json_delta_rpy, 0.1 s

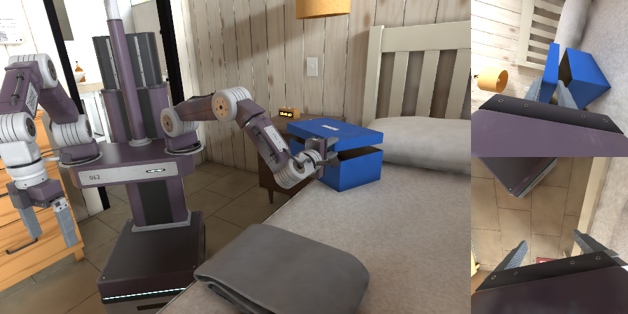R 481 -94 639, 0 0 -100, 44 90 0, 110. L 240 680 693, -69 72 -5, 4 -3 -100, 35. Camera 1081 320 1025, -93 5 -37, 9 99 -8

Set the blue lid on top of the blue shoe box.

{"left": {"position": {"x": -4.8, "y": 9.2, "z": -1.6}, "rotation": {"roll": -0.2, "pitch": -0.2, "yaw": 1.2}, "grip": 0.18}}
